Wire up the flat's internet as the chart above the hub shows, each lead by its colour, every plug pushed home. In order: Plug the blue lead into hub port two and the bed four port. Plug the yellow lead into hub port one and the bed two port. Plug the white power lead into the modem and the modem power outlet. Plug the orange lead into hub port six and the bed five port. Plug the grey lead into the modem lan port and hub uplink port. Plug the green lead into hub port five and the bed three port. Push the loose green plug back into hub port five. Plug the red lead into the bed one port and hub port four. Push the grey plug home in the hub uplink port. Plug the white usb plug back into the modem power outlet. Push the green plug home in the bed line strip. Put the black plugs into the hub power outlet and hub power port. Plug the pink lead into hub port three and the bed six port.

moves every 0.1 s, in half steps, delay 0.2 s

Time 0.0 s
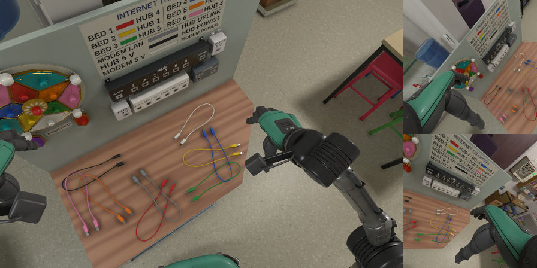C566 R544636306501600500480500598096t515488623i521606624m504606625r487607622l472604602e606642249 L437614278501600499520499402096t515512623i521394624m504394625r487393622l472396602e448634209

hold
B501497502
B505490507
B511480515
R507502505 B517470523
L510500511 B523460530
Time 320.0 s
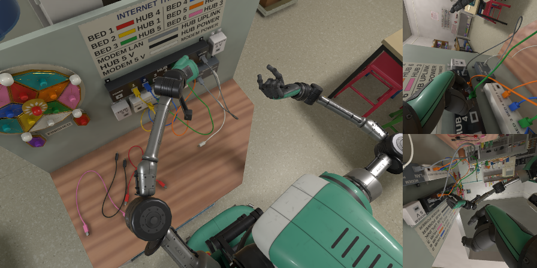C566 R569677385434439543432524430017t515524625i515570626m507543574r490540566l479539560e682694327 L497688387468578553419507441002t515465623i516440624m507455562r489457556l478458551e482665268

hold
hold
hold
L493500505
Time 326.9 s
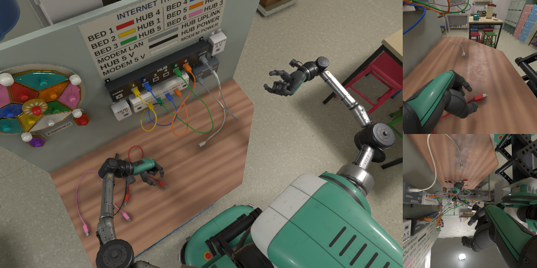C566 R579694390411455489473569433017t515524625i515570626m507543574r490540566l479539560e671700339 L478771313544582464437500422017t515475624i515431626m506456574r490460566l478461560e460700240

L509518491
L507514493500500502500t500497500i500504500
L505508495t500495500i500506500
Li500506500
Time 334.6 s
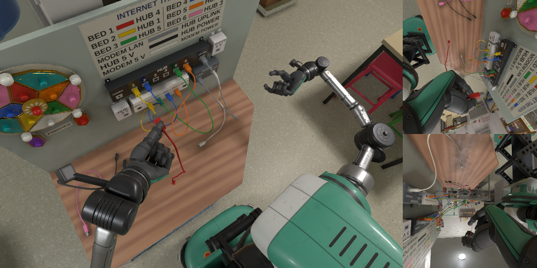C566 R579693390411455489473569433017t515524625i515570626m507543574r490540566l479539560e671700339 L487634311536500593500400500002t516466624i516443625m507455563r490457555l478458551e464669211

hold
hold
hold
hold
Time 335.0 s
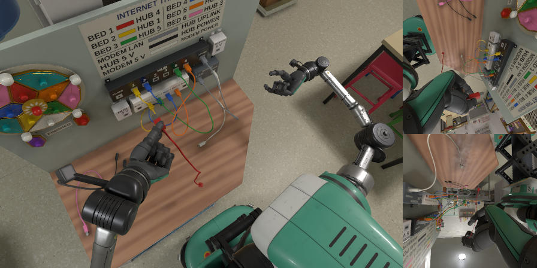C566 R579693390411455489473569433017t515524625i515570626m507543574r490540566l479539560e671700339 L487634311536500593500400500002t516466624i516443625m507455563r490457555l478458551e464669211

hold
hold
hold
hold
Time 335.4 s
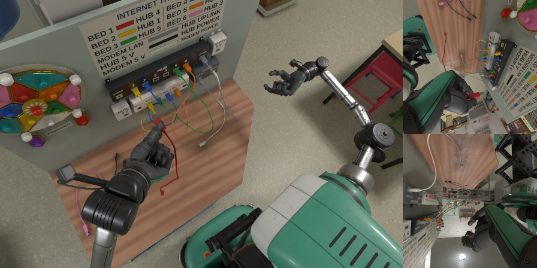C566 R579693390411455489473569433017t515524625i515570626m507543574r490540566l479539560e671700339 L487634311536500593500400500002t516466624i516443625m507455563r490457555l478458551e464669211

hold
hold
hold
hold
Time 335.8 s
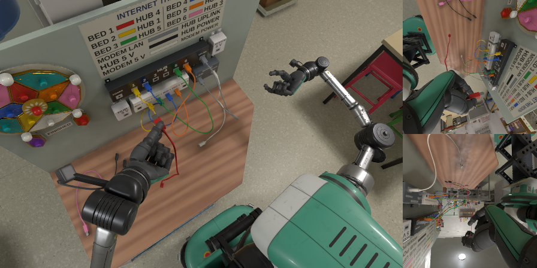C566 R579693390411455489473569433017t515524625i515570626m507543574r490540566l479539560e671700339 L487634311536500593500400500002t516466624i516443625m507455563r490457555l478458551e464669211

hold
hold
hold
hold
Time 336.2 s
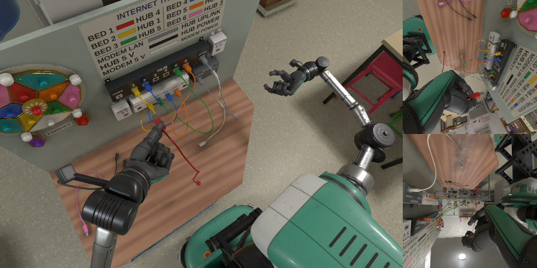C566 R579693390411455489473569433017t515524625i515570626m507543574r490540566l479539560e671700339 L487634311536500593500400500002t516466624i516443625m507455563r490457555l478458551e464669211

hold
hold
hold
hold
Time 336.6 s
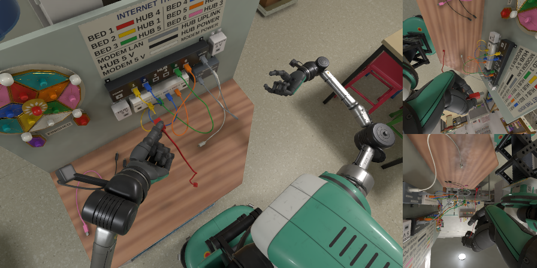C566 R579693390411455489473569433017t515524625i515570626m507543574r490540566l479539560e671700339 L487634311536500593500400500002t516466624i516443625m507455563r490457555l478458551e464669211

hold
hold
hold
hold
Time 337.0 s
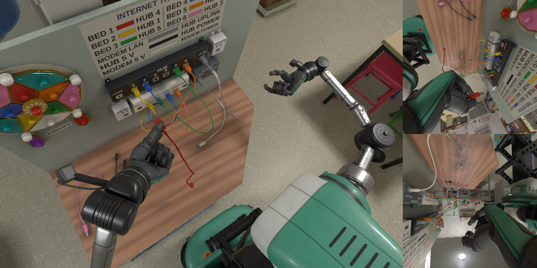C566 R579693390411455489473569433017t515524625i515570626m507543574r490540566l479539560e671700339 L487634311536500593500400500002t516466624i516443625m507455563r490457555l478458551e464669211

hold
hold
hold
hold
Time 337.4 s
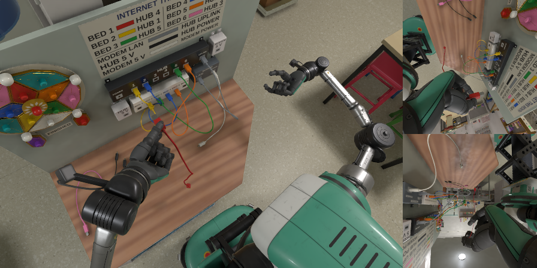C566 R579693390411455489473569433017t515524625i515570626m507543574r490540566l479539560e671700339 L487634311536500593500400500002t516466624i516443625m507455563r490457555l478458551e464669211

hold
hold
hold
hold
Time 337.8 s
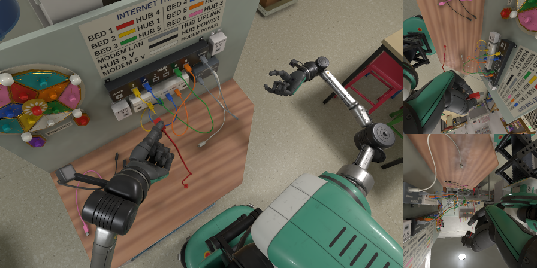C566 R579693390411455489473569433017t515524625i515570626m507543574r490540566l479539560e671700339 L487634311536500593500400500002t516466624i516443625m507455563r490457555l478458551e464669211

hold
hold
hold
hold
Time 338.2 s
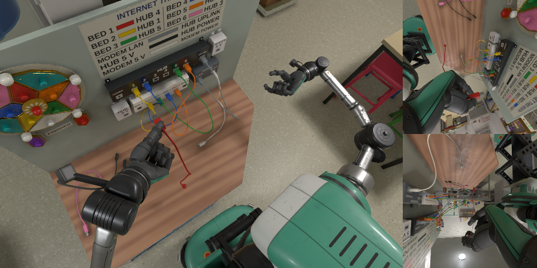C566 R579693390411455489473569433017t515524625i515570626m507543574r490540566l479539560e671700339 L487634311536500593500400500002t516466624i516443625m507455563r490457555l478458551e464669211

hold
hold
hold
Lt501488496
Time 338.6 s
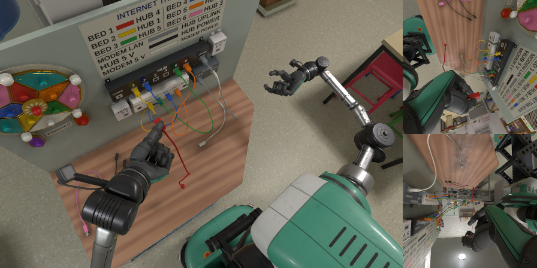C566 R579693390411455489473569433017t515524625i515570626m507543574r490540566l479539560e671700339 L487634311536500593500400500002t516466624i516443625m507455563r490457555l478458551e464669211

hold
hold
hold
hold
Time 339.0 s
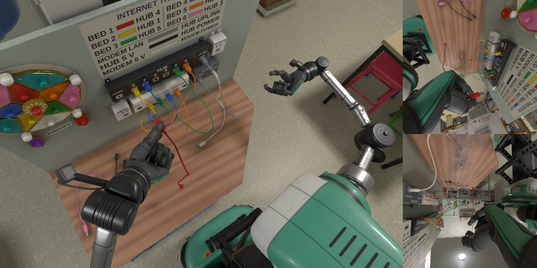C566 R579693390411455489473569433017t515524625i515570626m507543574r490540566l479539560e671700339 L487634311536500593500400500002t516466624i516443625m507455563r490457555l478458551e464669211

hold
hold
hold
hold
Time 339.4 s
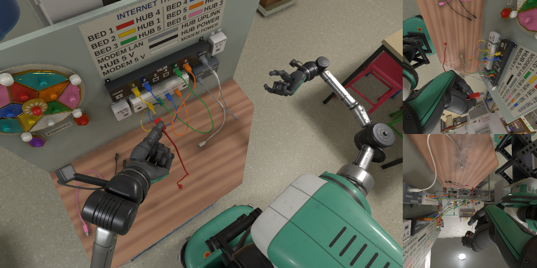C566 R579693390411455489473569433017t515524625i515570626m507543574r490540566l479539560e671700339 L487634311536500593500400500002t516466624i516443625m507455563r490457555l478458551e464669211

hold
hold
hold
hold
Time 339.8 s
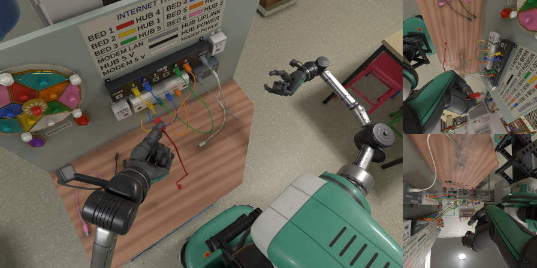C566 R579693390411455489473569433017t515524625i515570626m507543574r490540566l479539560e671700339 L487634311536500593500400500002t516466624i516443625m507455563r490457555l478458551e464669211

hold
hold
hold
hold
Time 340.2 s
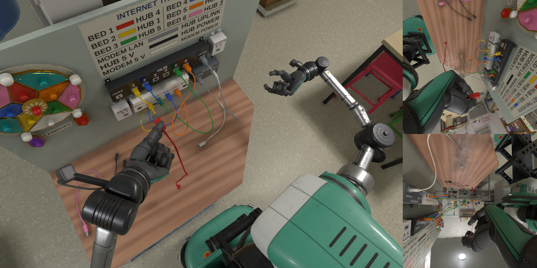C566 R579693390411455489473569433017t515524625i515570626m507543574r490540566l479539560e671700339 L487634311536500593500400500002t516466624i516443625m507455563r490457555l478458551e464669211

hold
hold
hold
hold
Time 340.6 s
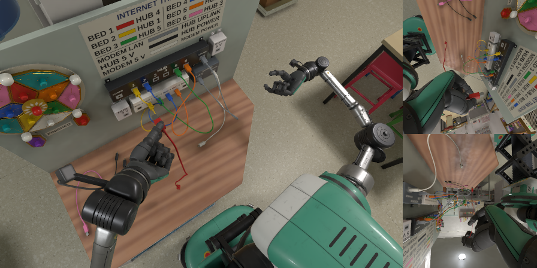C566 R579693390411455489473569433017t515524625i515570626m507543574r490540566l479539560e671700339 L487634311536500593500400500002t516466624i516443625m507455563r490457555l478458551e464669211

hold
R493508481503492493500
R482520464504482485500
R474528449509470476500
R469532440512464470500
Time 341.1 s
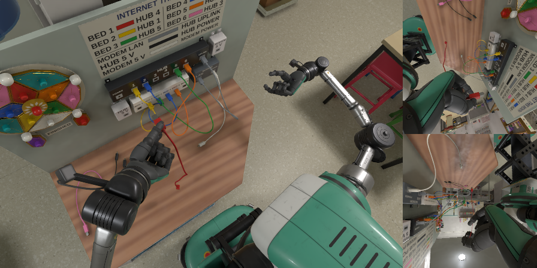C566 R578695388410458485478571433017t515524625i515570626m507543574r490540566l479539560e670700340 L487634311536500593500400500002t516466624i516443625m507455563r490457555l478458551e464669211

R464532437517460467500e462496528
R464534435521460466500e460492528
R462532435525462468500
R462532435527462468500
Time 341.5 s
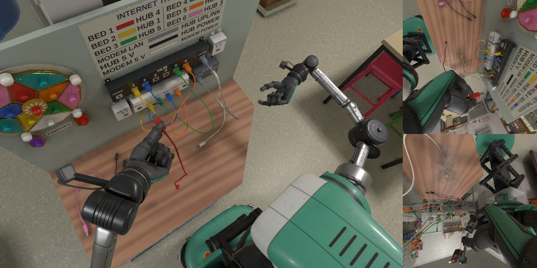C566 R571702374411480459511578438017t515524625i515570626m507543574r490540566l479539560e663700345 L487634311536500593500400500002t516466624i516443625m507455563r490457555l478458551e464669210

R460530435530464469500
R460532435534466473500
R458532436537466474500
R458530436539468476500
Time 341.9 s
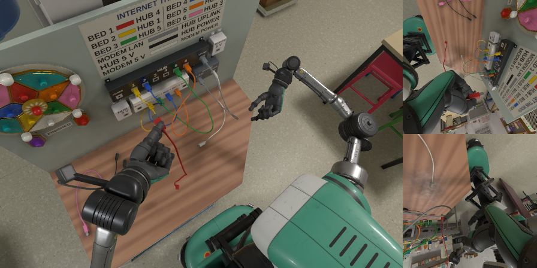C566 R563711360424510436543582462017t515524625i515570626m507543574r490540566l479539560e654698350 L487634311536500593500400500002t516466624i516443625m507455563r490457555l478458551e464669211

R458530436541470480500
R458528436544470481500e448478516
R456528436546472483500
R456528436549474487500
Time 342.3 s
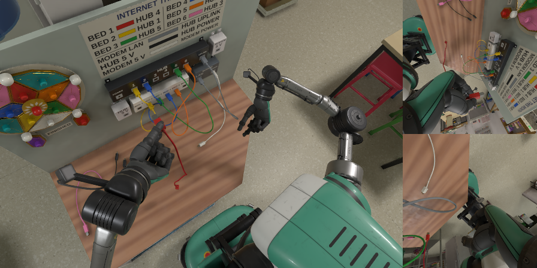C566 R555718346444541427561580498017t515524625i515570626m507543574r490540566l479539560e643696354 L487634311536500593500400500002t516466624i516443625m507455563r490457555l478458551e464669211

R456530436549474491500
R456530436547474493500
R456530436548474495500e426470503
R454530436550474498500e422450496
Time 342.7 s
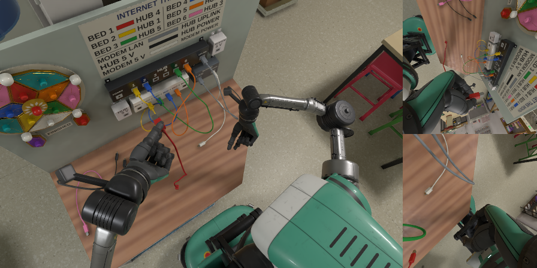C566 R547726333463569438564567537017t515524625i515570626m507543574r490540566l479539560e628691356 L487634311536500593500400500002t516466624i516443625m507455563r490457555l478458551e464669210

R454528438551476500500e415448488
R454528438549476505500e414446481
R454530438548474507500e413446473
R453530442548474509500e405452462
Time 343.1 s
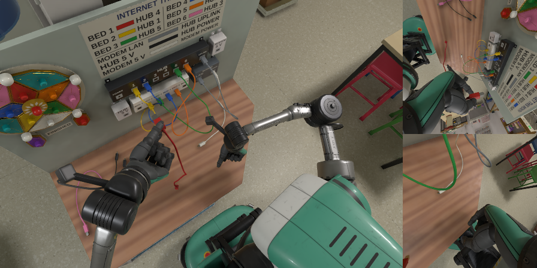C566 R537733321474588460555547569017t515524625i515570626m507543574r490540566l479539560e611681354 L487634311536500593500400500002t516466624i516443625m507455563r490457555l478458551e464669211

R449528445548474511500
R448530447546474513500
R446528450545472517500
R445526456543470518500 L500500500
